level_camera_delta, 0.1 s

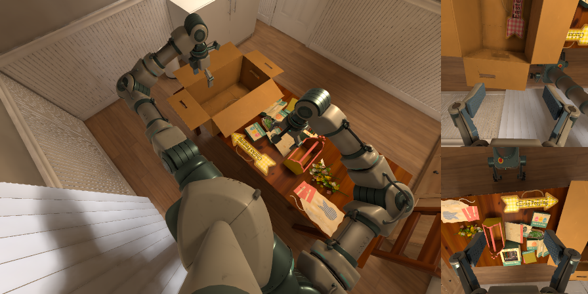R 247 547 253, 0 100 0, -66 0 75, 96. L -84 537 558, 0 100 1, 67 0 -75, 96. Base. Head 48 68. Camera 1015, 0 93 37, 100 0 0

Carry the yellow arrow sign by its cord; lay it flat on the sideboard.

R500500501500500500500 L500500501500500500500 B485557503
